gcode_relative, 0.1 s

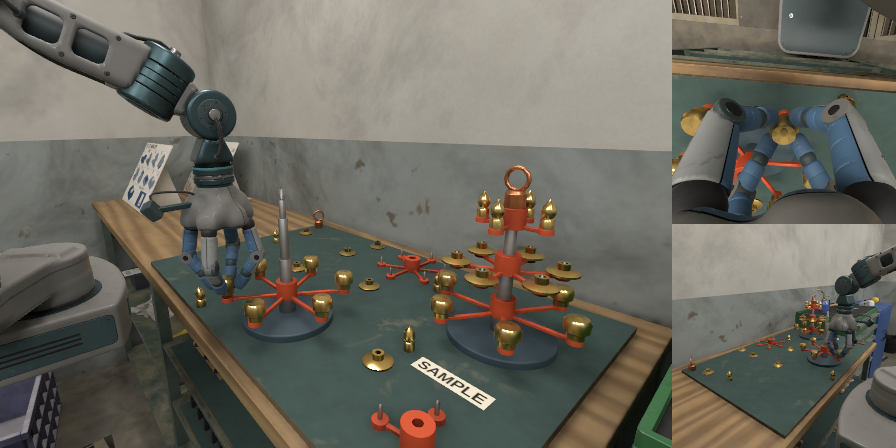R 295 -186 93, 1 0 -100, 65 76 1, 26, tips 0 -21 156, 21 0 157, 0 24 157, -23 0 157. Base. Camera 87 -739 339, 61 75 -26, 78 -63 -1

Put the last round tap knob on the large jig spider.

G91 G1 X0.1 Y0.0 Z-1.3 A0.0 B0.0 C0.0 S11.1
M100 (index) 0.0 0.0 0.9
M100 (middle) -1.0 -0.4 0.9
M100 (ring) 1.1 0.0 -0.1
